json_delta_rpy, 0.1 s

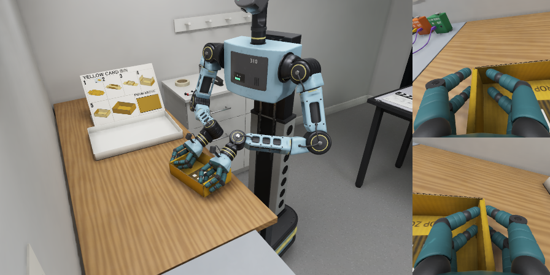R 489 -82 38, 86 -20 -47, -14 -98 17, 4, tips 19 -8 125, 19 12 131, -19 7 130, -19 -12 127. L 510 119 48, 88 4 -47, -6 -98 -18, 24, tips 18 15 129, 19 -24 131, -19 -20 131, -19 19 129. Base. Camera 1099 746 753, -60 -62 -50, -70 71 -4

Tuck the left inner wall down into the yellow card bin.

{"right": {"position": {"x": -0.1, "y": 0.5, "z": 0.1}, "grip": 0.00, "index": {"index_x": 0.0, "index_y": 1.0, "index_z": 1.4}}, "left": {"position": {"x": -4.3, "y": 3.3, "z": 11.5}, "rotation": {"roll": -1.4, "pitch": 3.2, "yaw": -0.6}, "grip": 0.42, "thumb": {"thumb_x": -0.1, "thumb_y": 2.4, "thumb_z": 0.1}, "index": {"index_x": 0.0, "index_y": 1.6, "index_z": 0.1}}}
